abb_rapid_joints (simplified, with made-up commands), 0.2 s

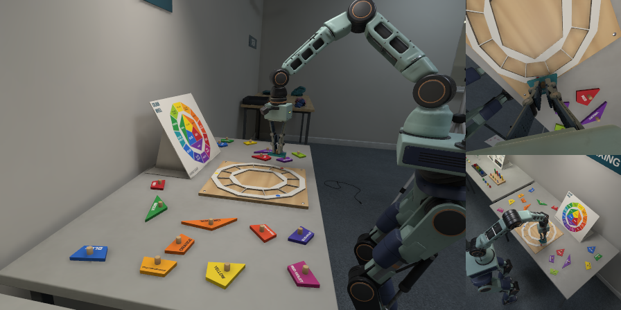R joints 15 44 30 99 -32 49 -53, 528 45 105, -5 -7 -100, 99 -10 -4, 11. Torso joints 376. Base. Camera 158 1180 427, 43 -85 -29, -89 -46 4
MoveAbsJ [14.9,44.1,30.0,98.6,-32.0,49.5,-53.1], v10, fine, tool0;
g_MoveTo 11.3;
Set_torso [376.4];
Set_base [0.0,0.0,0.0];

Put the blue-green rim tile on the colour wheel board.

MoveAbsJ [8.7,45.1,31.4,97.0,-32.9,50.9,-50.3], v400, fine, tool0;
g_MoveTo 0.0;
Set_torso [375.0];
